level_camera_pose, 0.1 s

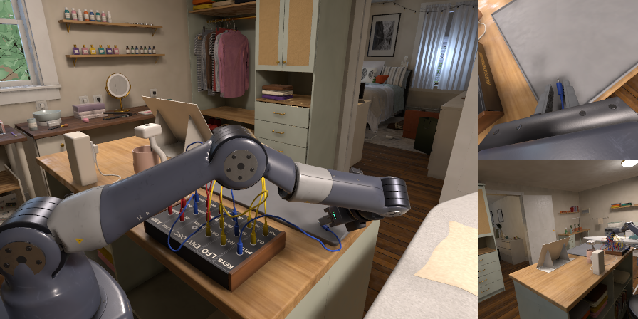R 239 430 696, -30 66 68, 91 0 40, 23. Base. Camera 470, 0 34 94, 100 1 0
R560608424470566568591500540023 B500500500

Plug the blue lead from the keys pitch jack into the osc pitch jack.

R560610424470566569592500540023
